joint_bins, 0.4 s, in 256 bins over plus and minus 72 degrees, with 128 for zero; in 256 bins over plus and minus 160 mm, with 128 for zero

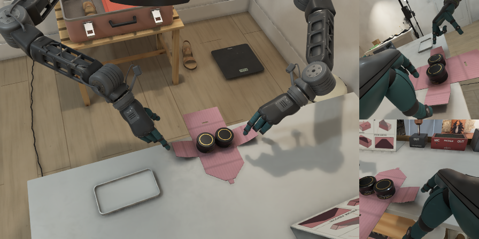R joints 79 30 -88 90 72 -39 60, 594 58 890, -16 54 -83, 95 30 1, 67, tips 15 -9 124, 15 103 125, 6 44 74, -10 40 66. L joints 79 69 -86 83 138 -52 -59, 585 336 903, 5 -34 -94, -58 76 -31, 44, tips 15 -6 124, 15 -87 126, 7 -44 74, -10 -40 66. Torso joints 249. Base. Camera 1182 97 1723, -61 1 -80, 0 100 1

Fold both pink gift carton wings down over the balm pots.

123 129 127 129 122 133 131 177 128 128 128 128 128 128 128 128 128 128 128 128 113 110 143 97 142 93 96 119 128 128 128 128 128 128 128 128 128 128 128 128 129 128 128 128
